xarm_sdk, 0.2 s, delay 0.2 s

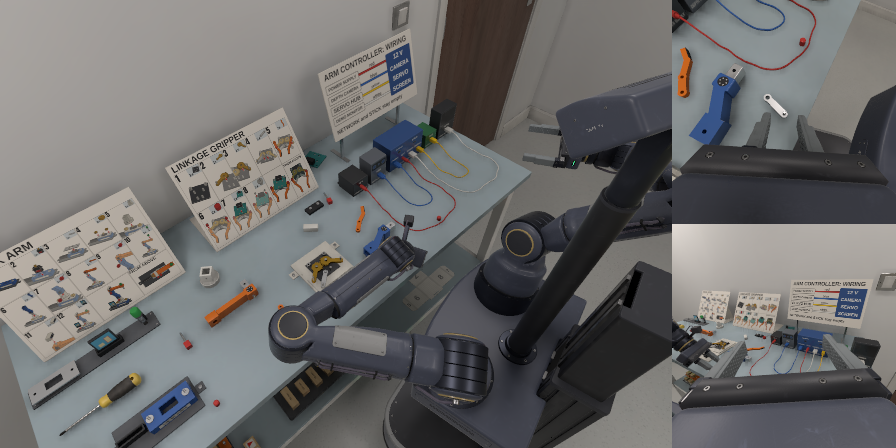R 172 -421 298, 97 24 -7, 24 -97 7, 110. L 326 -87 56, 12 -63 -76, -98 -19 0, 37. Base. Camera 37 556 1007, 43 -49 -76, -80 -60 -6
right.set_servo_cartesian([171.7, -421.2, 297.7, 136.2, -84.5, 57.8])
right.set_gripper_position(850)
left.set_servo_cartesian([326.4, -87.2, 56.3, -179.7, -40.2, -79.3])
left.set_gripper_position(289)
base.move(0.0, 0.0, 0.0)

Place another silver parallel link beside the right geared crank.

right.set_servo_cartesian([172.1, -421.7, 297.5, 136.0, -84.5, 58.0])
left.set_servo_cartesian([330.1, -111.3, 26.7, -180.3, -40.1, -78.4])
left.set_gripper_position(152)
